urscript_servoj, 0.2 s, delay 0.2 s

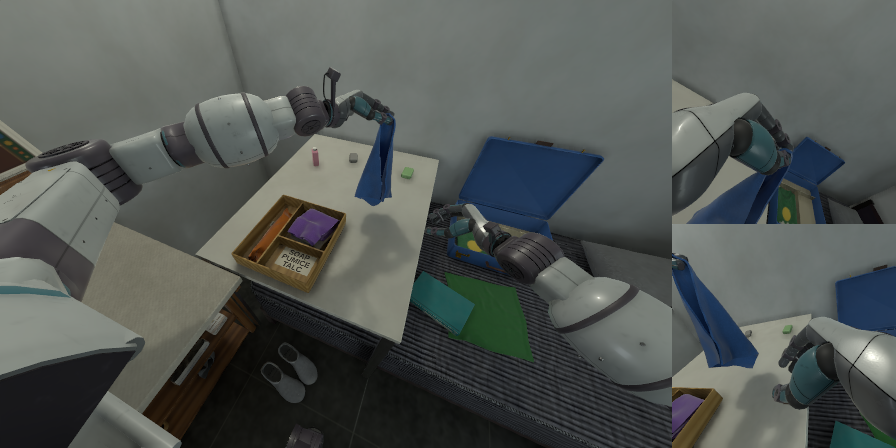R joints 57 52 -56 114 35 -33 85, 705 -79 175, 14 75 -65, 99 -10 9, 34, tips 22 31 154, 29 85 155, 6 85 154. L joints 86 57 -68 105 47 -25 110, 839 140 407, 31 -89 -35, -94 -33 0, 0, tips 18 -48 153, 30 -63 154, 4 -63 156. Torso joints 503. Base. Head 22 49. Camera 173 29 689, 61 25 -75, 37 -93 0
servoj([1.0027, 0.9148, -0.9699, 1.9855, 0.6183, -0.5679, 1.4909]) # right
rq_move(183) # right
set_thumb([0.022, 0.031, 0.154]) # right
set_index([0.029, 0.085, 0.155]) # right
set_middle([0.006, 0.085, 0.154]) # right
servoj([1.5097, 0.9862, -1.1820, 1.8268, 0.8288, -0.4388, 1.9122]) # left
rq_move(255) # left
set_thumb([0.018, -0.048, 0.153]) # left
set_index([0.030, -0.063, 0.154]) # left
set_middle([0.004, -0.063, 0.156]) # left
set_torso([0.503])
set_base([0.000, 0.000, 0.0000])
set_head([0.3829, 0.8492])

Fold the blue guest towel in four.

servoj([1.0036, 0.9153, -0.9689, 1.9870, 0.6183, -0.5685, 1.4913]) # right
rq_move(182) # right
set_middle([0.006, 0.086, 0.154]) # right
servoj([1.4748, 0.9334, -1.1399, 1.8688, 0.7125, -0.5126, 2.0109]) # left
set_thumb([0.025, -0.077, 0.141]) # left
set_index([0.029, -0.044, 0.145]) # left
set_middle([0.007, -0.050, 0.149]) # left
